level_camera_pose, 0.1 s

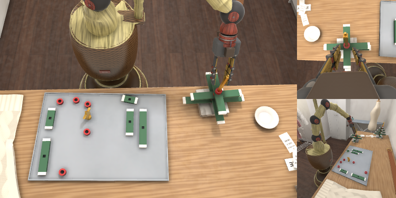R 332 912 529, 6 89 -45, -99 1 -11, 43. Base. Camera 1080, 3 90 43, 100 -4 0
R583728382506589455401501489043 B500500500

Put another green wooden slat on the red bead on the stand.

R581725389505589455401500489043
